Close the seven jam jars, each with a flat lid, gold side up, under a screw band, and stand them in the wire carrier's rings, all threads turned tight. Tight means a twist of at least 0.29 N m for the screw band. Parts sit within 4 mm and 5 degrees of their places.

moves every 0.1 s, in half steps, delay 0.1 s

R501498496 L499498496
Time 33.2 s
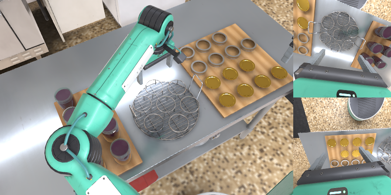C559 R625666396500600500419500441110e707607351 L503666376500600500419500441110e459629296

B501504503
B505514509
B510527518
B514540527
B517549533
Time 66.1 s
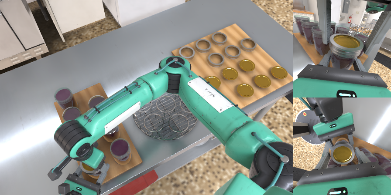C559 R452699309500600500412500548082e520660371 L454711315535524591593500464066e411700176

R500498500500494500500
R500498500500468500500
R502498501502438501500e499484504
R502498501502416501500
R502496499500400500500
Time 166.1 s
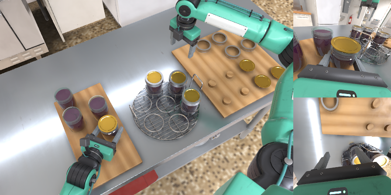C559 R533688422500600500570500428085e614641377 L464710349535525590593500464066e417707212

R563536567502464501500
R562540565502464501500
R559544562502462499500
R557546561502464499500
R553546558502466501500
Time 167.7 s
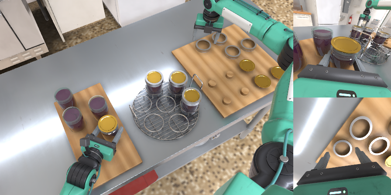C559 R562711455500600500598500480085e614645377 L464710349535525590593500464066e417707211

R501528496
R501534496
R501530496
R501522496
R501512498e490498505
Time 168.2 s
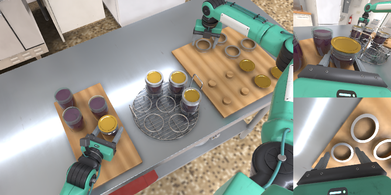C559 R562719455500600500598500480085e613647377 L464710349535525590593500464066e417707211

hold
hold
hold
R501498496500500500475
hold
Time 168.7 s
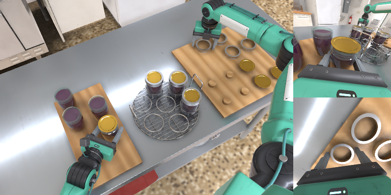C559 R562720455500600500598500480083e613647377 L464710349535525590593500464066e417707211

R499496498
hold
R501484498500498500500
R501464496500494500500
R492442485500486500500
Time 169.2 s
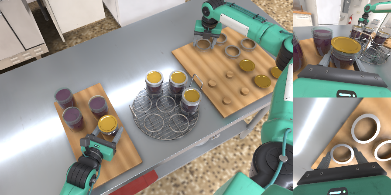C559 R562718455500600500598500481073e613646377 L464710349535525590593500464066e417707211

R477430466500476500500
R461426448500470500500
R454428438500466500500
R451430433500462500500
R450434430498462499500
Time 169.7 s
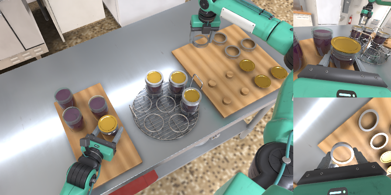C559 R554700444500600501600500506073e617643375 L464710349535524591593500464066e417707211

R446436429498462499500
R443444426498462499500
R442452424499462502500
R440458421499462502500
R439466419498462499500e480492511 Le499500502
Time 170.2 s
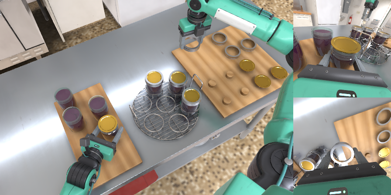C559 R539686425500600501591500541073e618641375 L464710349535524590593500464066e417707212

R437474418498464499500
R435478418500462500500
R436486416500462500500
R438492416500464500500
R436496416498462499500
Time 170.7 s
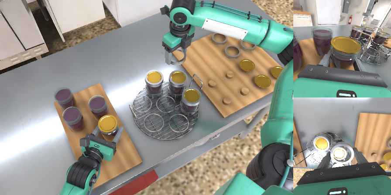C559 R522680403500600501572500570073e612640378 L464710349535524591593500464066e417708212

R436498416498462499500e449500522
R436500416500464500500e446496521
R436502416500464500500
R436504416500462500500
R435506418499462502500
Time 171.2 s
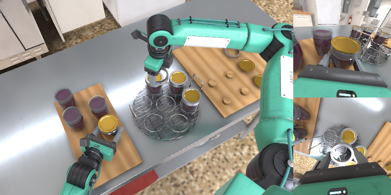C559 R504681380501600500543500590073e598640383 L464710349535524591593500464066e417708212

R436506416499464502500
R436508416500464500500e416502514
R436510416500462500500e411498511
R438510421500464500500
R440510421500466500500
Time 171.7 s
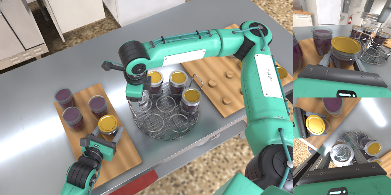C559 R487684358500600500509500600073e577641387 L464710349535525590593500464066e417708212

R448510430500474500500
R463508449499484502500
R478504468499490502500
R492500485
hold
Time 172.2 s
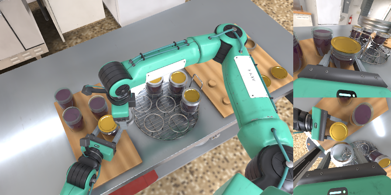C559 R477686345500600500491500600073e560642386 L464710349535524591593500464066e417709212

R501498498
hold
R490500497499500502500e492494500 Le498482499
R472506496500500506500
R454514494499500510500
R442524493498500514500
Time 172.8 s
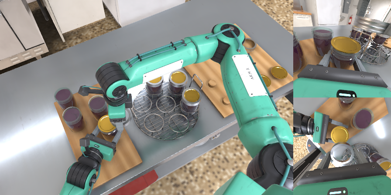C559 R472687344497600500491500600073e558642386 L464710349535524591593500464066e417706211

R445524494500500515500
R464524495500500513500
R482520497499500510500
R492514498
R497508497
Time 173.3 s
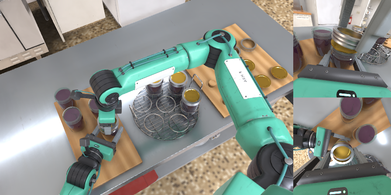C559 R462694344487599498491500600073e553647385 L464710349535524591593500464066e417707212

R497504497
R497502497
R497502497501500496500
R499504498502500492500
R499502498502500488500
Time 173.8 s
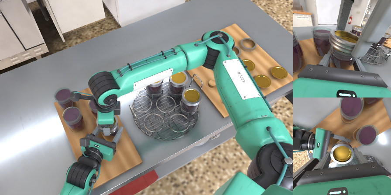C559 R461695344488599499491500600073e552648385 L464710349535524591593500464066e417707212

R501502496503500484500
R503502497503500484500
R503504497501500490500
R502504499499500496500
R502504499
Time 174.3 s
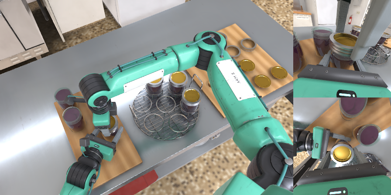C559 R461697343500600500491500600073e546647384 L464710349535524591593500464066e417707212

hold
hold
R501500498502530501500
R502500499502564501500
R502500501500586500500e500502500
R502500501501598498500
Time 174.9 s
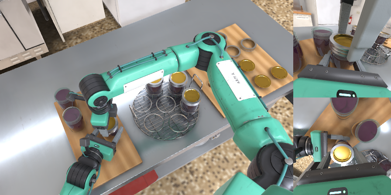C559 R461697343500600500513500599073e546648384 L464710349535524591593500464066e417707212

R502500499501602498500
R502500499502604499500
R502500499501604498500
R502500499501602498500e496502499
R504500499501602498500
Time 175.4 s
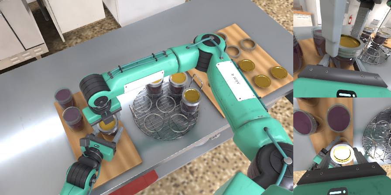C559 R462697344500600500588500547073e546649383 L464710349535524590593500464066e417706212

R503500497501604498500
R503500497501604498500
R503500497501604498500
R503500497498604499500e500504500
R503500497498604499500
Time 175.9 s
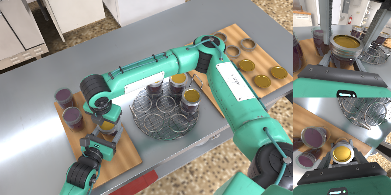C559 R462698344499600501589501454073e546651383 L464710349535524590593500464066e417706212

R503500497498604499500
R501500496499604498500
R501500496498604499500
R501500496498602499500
R501500496498604499500e498504499
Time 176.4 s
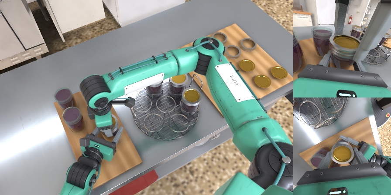C559 R462698343500600501511501401073e546653383 L464710349535524590593500464066e417707212

R501500496498606499500
R501500496498604501500
R499500496499604502500
R499500498499602502500
R499500498499604502500
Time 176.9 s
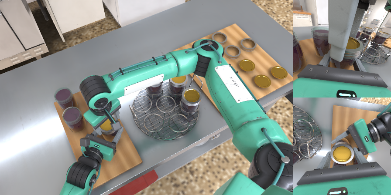C559 R462698343500600501424501434073e545655383 L464710349535524591593500464066e417707212

R499500498499604502500
R499500498499604502500e499508498
R498500499499604502500
R498500499501602502500
R500498500501590502500
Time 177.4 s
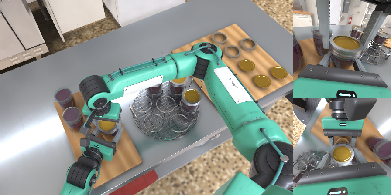C559 R462698343501600500403501526073e545658382 L464710349535524590593500464066e417707212

R500498500499574502510
R500498500502544501509
R501498498502516501500
hold
R501498498500494500500
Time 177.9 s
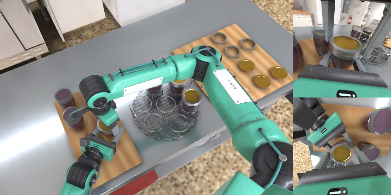C559 R461698343500600500431500572082e545660381 L464710349535524591593500464066e417707212

R501498498500470500500
R501498496500442500500e499490502
R501498496500420500500
R501498498499408502500
R501498498499402502500
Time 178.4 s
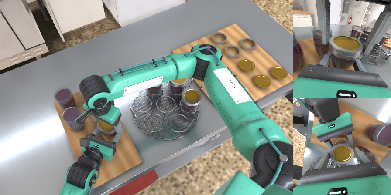C559 R462698343501600500409501541082e545658382 L464710349535524591593500464066e417707212

R502498499500400500500e498488501
R501498498500400500500
R501498498500400500500
R501496498500400500500e498488501
R501496498502400501500
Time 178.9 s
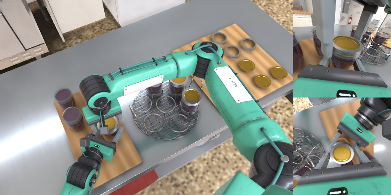C559 R461699343500600500409500459082e545656382 L464710349535524591593500464066e417707212

R503498497502400501500
R503500497500402500500
R501498498500400500500e498490501
R501498498500400500500
R501496498500400500500
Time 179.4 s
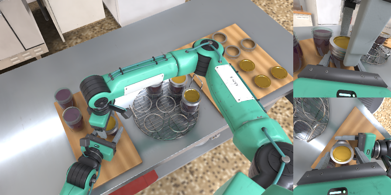C559 R462698343500600500488500401082e546654383 L464710349535524591593500464066e417707212

R501498498500404500500
R501498498500412500500e499488502
R501498496500428500500
R501496498502458501500
R501498496
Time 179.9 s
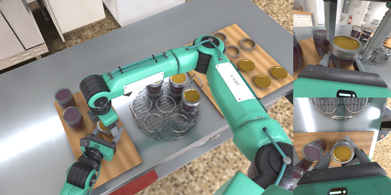C559 R462698343500600500566500425082e546651383 L464710349535524591593500464066e417707212

hold
R501498498500500500489
R501498498
hold
R501498498500502500495
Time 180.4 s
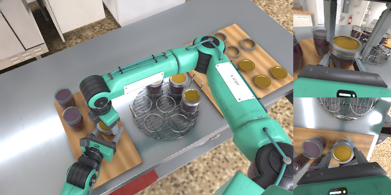C559 R462698343500600500571500429074e546651383 L464710349535524591593500464066e417707212

R501498498500506500500
R501498498500530500500
R501498498500558500500
R501500498500582500500
R501500498500596500500
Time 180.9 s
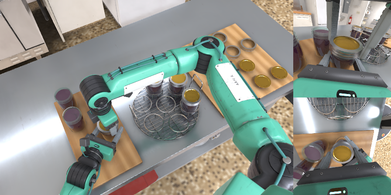C559 R462698343500600500553500415073e546652383 L464710349535524590593500464066e417707212

R501500498500600500500
R501498498500602500500e497508497
R501498498500604500500
R501498498500602500500
R503498497500602500500e498506499
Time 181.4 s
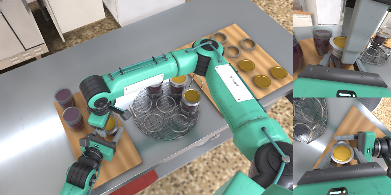C559 R462698343500600500464500407073e545654383 L464710349535524590593500464066e417706212

R501498496500602500500
R501498498500604500500
R501498498500604500500
R501498498500602500500
R501498498500600500500e497510497
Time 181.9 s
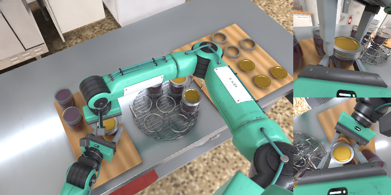C559 R462699343500600500403500477073e545657382 L464710349535524590593500464066e417707212

R501498498500590500500
R501498496499576502500
R501498498499546502500 L501498498
hold
hold
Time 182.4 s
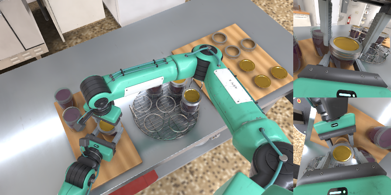C559 R462699343500600500410500544074e546659382 L464710349537524590592500462066e415704212

hold
R499498498500504500490 L501498498502496501527
hold
hold
R501498496502500501500
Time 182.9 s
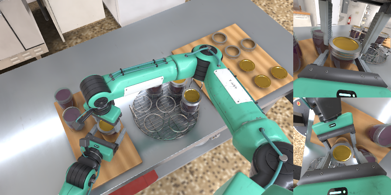C559 R462699343500600499412501547073e545659382 L464710349536524590593500463093e416705212

R501488496
R501468498
R501440498e495450509
R505416497500502500500e497422511
R515402505e512408514
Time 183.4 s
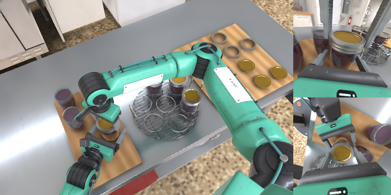C559 R462693343500600500412500547073e545655382 L464710349535524591593500464093e417707211

R533406514500502500500e530420511 Le497496503
R551412524e551424511 L498496487e498490501
R562418531500502500500e565434512 L489492467
R571434536e579440507 L481494444
R578450540500502500500e593458505 L472490429
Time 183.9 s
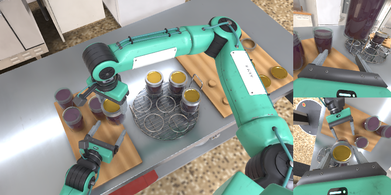C559 R471670349500600500413500549073e555634386 L463709346535524591593500464093e416706208

R585468543 L462492426
R589482546500502500500 L451486433
R592494549 L439492452
R592500549500504500500 L430494483500502500500e433396486
R581504543 L429496506
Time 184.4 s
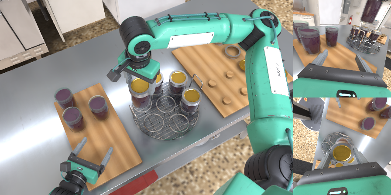C559 R494663361500600500414500550073e581630386 L452707329535524591593500464093e406697190

R563504532 L435496516e454410521
R549504523 L445498517e488476513
R542502519 L449496518e513528506
R538502518502502501500 L442496524500500500500e526552510
R531500514 L438496531e525546522
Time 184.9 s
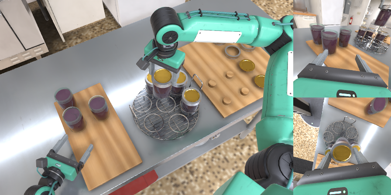C559 R511665371500600499414500552073e601633382 L434707333535524590593500464093e398682193

R517498505 L454498534
R504496499 L474498530
L491498516
hold
R501494496
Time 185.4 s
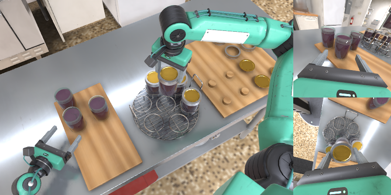C559 R515666373500600500415500552073e605634380 L424707341535524590593500463093e402689198

hold
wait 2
R499496496
R499496496
hold
hold
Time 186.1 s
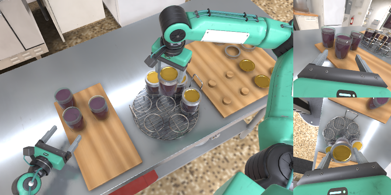C559 R515666373500600500415500552073e605634380 L424707341535524590593500464093e402689198

R500516494
R500540494
R499562496
R501574496
R501570496
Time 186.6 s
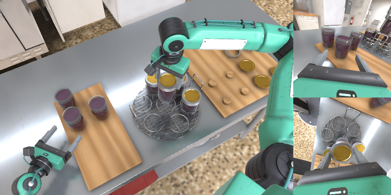C559 R514677373500600500415500552073e606636380 L424707341535524590593500464093e402689198

R501558496
R499550496e498506501
R499542496
R501536496
R502536499
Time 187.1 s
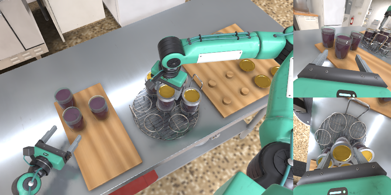C559 R514693373500600500415500552073e608639380 L424707341535524590593500464093e402689198

R501530498
R501522498
R501512496
R501506496500500500511
hold
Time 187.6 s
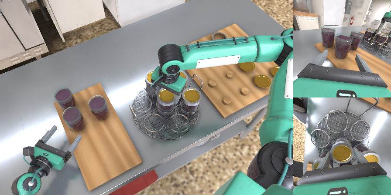C559 R515700373500600500415500552075e608642379 L424707341535524591593500464093e402689198

R499502498
hold
R501494498
R501472496
R507450498
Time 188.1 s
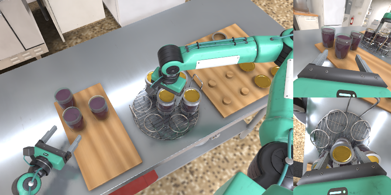C559 R515700373500600500415500552084e608642379 L424707341535524590593500464093e402689198

R536442507
R569450515
R592464520
R605480526
R609488527
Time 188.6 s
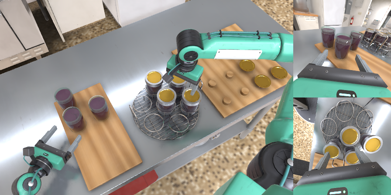C559 R530688377499600500415500552084e621639373 L424707341535524590593500464093e402689198

R609490527
R607490526e577498432
R605496526e571504432
R605510526
R603524525
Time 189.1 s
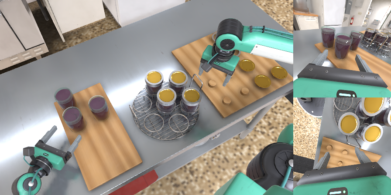C559 R559687385500600500415500552084e645638353 L424707341535524591593500464093e402689198

R603532525
R603534525e540498437
R601536525e535502442
R601536525
R601536525
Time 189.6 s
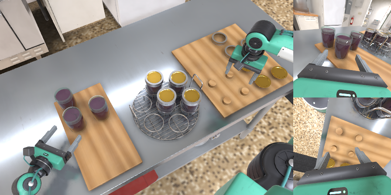C559 R588696393500600500415500552084e658637334 L424707341535524591593500464093e402689199

R601536525
R599536526502498501500e515500465
R593534524e510502474
R574524518e508506481
R553516512
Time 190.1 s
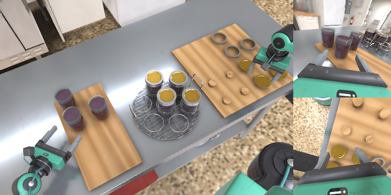C559 R614707400500600500414500551084e663636323 L424707341535524590593500464093e402689199

R526508504
hold
hold
R501496498
hold
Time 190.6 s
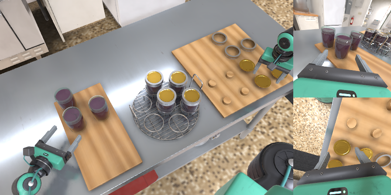C559 R619708402500600500414500551084e664637321 L424707341535524590593500464093e402689199

L503500505
L507502519
R499504498 L513504533
R499518498 L518506543
R499528496 L521506548
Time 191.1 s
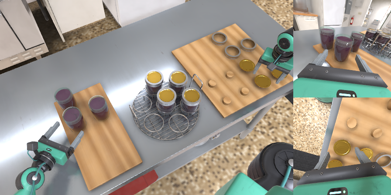C559 R619709402500600500414500551084e664636321 L426708347535524590593500464093e403690203

R499532496 L521506548
R501528498 L517504539
R501520498 L512504529
R499512496 L505502516
hold
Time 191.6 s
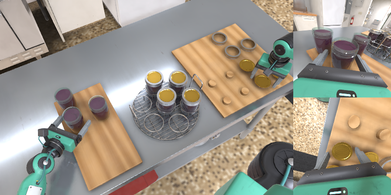C559 R619717402500600500414500551084e663637323 L430710358535524590593500464093e406691215

hold
R499496498500502500470 L501498496500500500460
L503498497500500500460
R501498498500500500500 L501498498500500500464
hold
